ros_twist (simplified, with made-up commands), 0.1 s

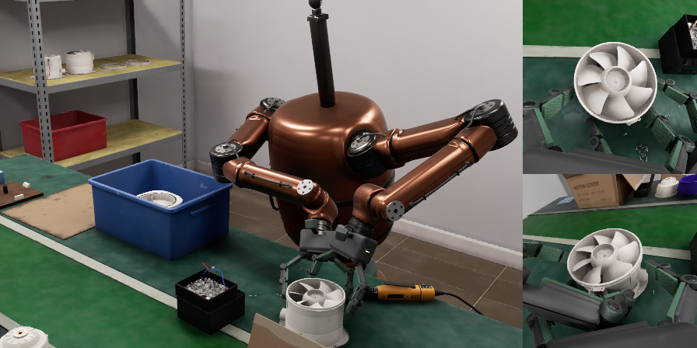R 490 472 69, 53 63 -56, 76 -65 0, 138. L 475 496 73, 48 2 -87, 3 -100 0, 138. Camera 1335 1463 857, -53 -78 -34, -83 56 3

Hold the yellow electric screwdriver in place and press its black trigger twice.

right_twist: {linear: {x: -0.018, y: -0.023, z: 0.026}, angular: {x: 0.00, y: 0.00, z: 0.00}}
right_gripper: {position: 0.138}
left_twist: {linear: {x: -0.022, y: 0.000, z: 0.032}, angular: {x: 0.00, y: 0.00, z: 0.00}}
left_gripper: {position: 0.138}
